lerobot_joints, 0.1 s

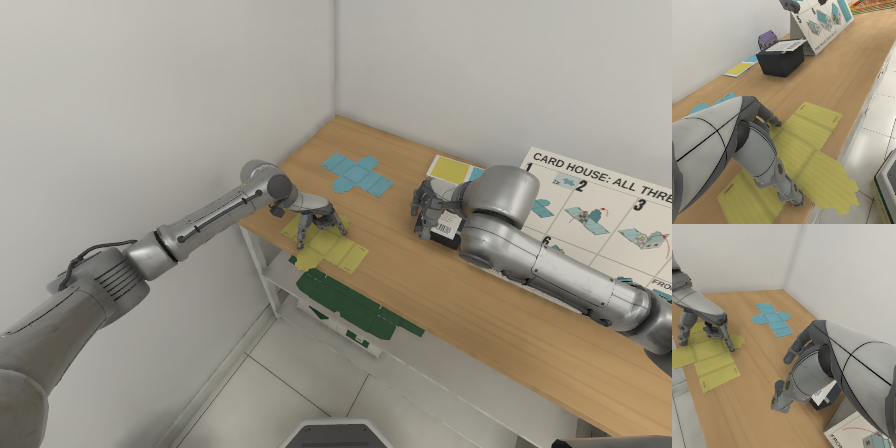R joints 24 50 -40 135 27 -80 72, 542 -181 953, 0 26 -97, 100 -1 0, 17, tips 16 27 122, 17 74 124, 7 47 80, -11 44 71. L joints 42 28 -48 87 76 -63 -15, 603 23 813, -28 -12 -95, -40 92 0, 74, tips 9 11 133, 16 -113 134, 7 -47 80, -11 -44 71. Torso joints 775. Base. Head -1 51. Camera 131 -2 1467, 62 -1 -78, -2 -100 0
{"right_j1.pos": 23.8, "right_j2.pos": 49.8, "right_j3.pos": -40.0, "right_j4.pos": 134.8, "right_j5.pos": 26.8, "right_j6.pos": -79.9, "right_j7.pos": 71.8, "right_grip.pos": 17, "right_thumb_x.pos": 15.8, "right_thumb_y.pos": 26.8, "right_thumb_z.pos": 122.1, "right_index_x.pos": 17.4, "right_index_y.pos": 73.9, "right_index_z.pos": 123.6, "right_middle_x.pos": 6.7, "right_middle_y.pos": 47.0, "right_middle_z.pos": 80.1, "right_ring_x.pos": -10.6, "right_ring_y.pos": 43.7, "right_ring_z.pos": 71.4, "left_j1.pos": 42.4, "left_j2.pos": 28.0, "left_j3.pos": -48.2, "left_j4.pos": 86.9, "left_j5.pos": 75.8, "left_j6.pos": -63.1, "left_j7.pos": -14.5, "left_grip.pos": 72, "left_thumb_x.pos": 8.7, "left_thumb_y.pos": 10.8, "left_thumb_z.pos": 132.6, "left_index_x.pos": 16.2, "left_index_y.pos": -112.5, "left_index_z.pos": 134.1, "left_middle_x.pos": 6.7, "left_middle_y.pos": -46.7, "left_middle_z.pos": 80.3, "left_ring_x.pos": -10.6, "left_ring_y.pos": -43.7, "left_ring_z.pos": 71.3, "t1.pos": 774.8, "forward.pos": 0.0, "left.pos": 0.0, "turn_left.pos": 0.0, "pan.pos": -1.1, "tilt.pos": 51.2}

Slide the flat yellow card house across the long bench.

{"right_j1.pos": 23.8, "right_j2.pos": 49.7, "right_j3.pos": -40.0, "right_j4.pos": 134.7, "right_j5.pos": 26.9, "right_j6.pos": -79.8, "right_j7.pos": 71.7, "right_grip.pos": 17, "right_thumb_x.pos": 15.9, "right_thumb_y.pos": 26.7, "right_thumb_z.pos": 122.1, "right_index_x.pos": 17.3, "right_index_y.pos": 73.7, "right_index_z.pos": 123.6, "right_middle_x.pos": 6.7, "right_middle_y.pos": 46.3, "right_middle_z.pos": 80.3, "right_ring_x.pos": -10.5, "right_ring_y.pos": 43.6, "right_ring_z.pos": 70.7, "left_j1.pos": 41.6, "left_j2.pos": 27.0, "left_j3.pos": -48.2, "left_j4.pos": 86.9, "left_j5.pos": 72.4, "left_j6.pos": -60.8, "left_j7.pos": -9.8, "left_grip.pos": 71, "left_thumb_x.pos": 8.5, "left_thumb_y.pos": 10.3, "left_thumb_z.pos": 132.7, "left_index_x.pos": 16.2, "left_index_y.pos": -112.5, "left_index_z.pos": 134.2, "left_middle_x.pos": 6.7, "left_middle_y.pos": -46.7, "left_middle_z.pos": 80.4, "left_ring_x.pos": -10.6, "left_ring_y.pos": -43.9, "left_ring_z.pos": 71.3, "t1.pos": 774.7, "forward.pos": 0.0, "left.pos": 0.0, "turn_left.pos": 0.0, "pan.pos": -1.1, "tilt.pos": 51.2}
